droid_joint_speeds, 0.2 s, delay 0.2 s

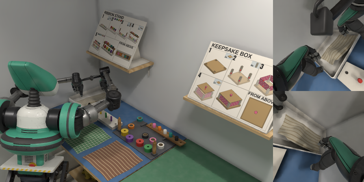R joints 108 42 -80 67 78 -69 -6, 723 -275 102, -2 -23 -97, 88 45 -13, 80, tips 15 -1 125, 21 94 126, 4 94 126, -12 95 122, -27 94 108. L joints 113 -2 -86 74 50 -93 92, 624 -117 130, 13 -3 -99, -94 -31 -12, 27, tips 15 -26 124, 21 -68 125, 4 -68 125, -13 -68 122, -28 -70 109. Torso joints 113. Base. Camera -1235 -657 1165, 88 7 -47, 8 -100 1

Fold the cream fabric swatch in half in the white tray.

[0.00, 0.00, 0.00, 0.00, 0.00, 0.00, 0.00, 0.17, 0.000, 0.000, 0.000, 0.000, 0.000, 0.000, 0.000, 0.000, 0.000, 0.000, 0.000, 0.000, 0.000, 0.000, 0.000, -0.11, -0.02, 0.00, -0.37, 0.03, 0.29, -0.41, 0.71, 0.000, 0.000, 0.000, 0.000, 0.000, 0.000, 0.000, 0.000, 0.000, 0.000, 0.000, 0.000, 0.000, 0.000, 0.000, 0.000, 0.000, 0.000, 0.00]
